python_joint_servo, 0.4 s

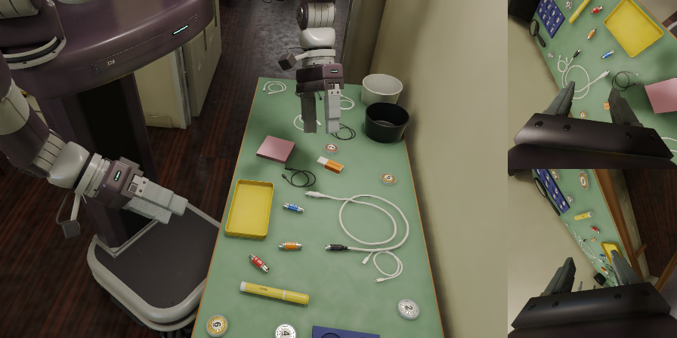R joints 35 38 63 105 -57 -68 -96, 343 -175 136, 68 47 -56, -63 -1 -77, 66. L joints 13 47 17 119 -54 -37 108, 438 163 154, 41 -41 -81, -80 26 -54, 63. Torso joints 747. Base. Camera 725 -437 660, -44 57 -69, 79 61 0
right.servo_j([0.612, 0.671, 1.100, 1.830, -0.996, -1.188, -1.673])
right.gripper.move(0.066)
left.servo_j([0.228, 0.812, 0.303, 2.083, -0.951, -0.653, 1.891])
left.gripper.move(0.063)
torso.move(0.747)
base.move(0.000, 0.000, 0.000)

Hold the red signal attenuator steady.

right.servo_j([0.309, 0.649, 1.040, 1.883, -0.655, -1.155, -1.328])
right.gripper.move(0.060)
left.servo_j([0.086, 0.785, 0.339, 2.016, -0.673, -0.517, 1.658])
left.gripper.move(0.058)
